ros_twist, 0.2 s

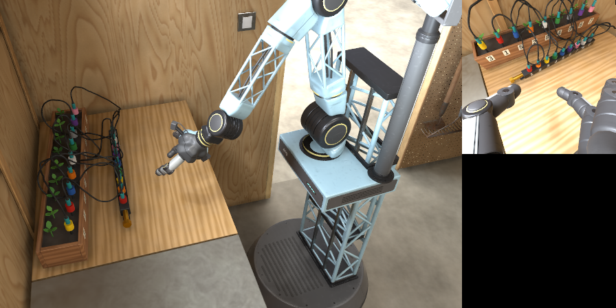R 630 -54 1099, 60 -40 -69, -59 -80 -6, 70, tips 0 -48 175, 30 123 159, 0 46 176, -30 125 156. Base. Camera 822 1015 2073, -28 -70 -66, -93 36 2

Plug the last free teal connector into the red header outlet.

finished: true
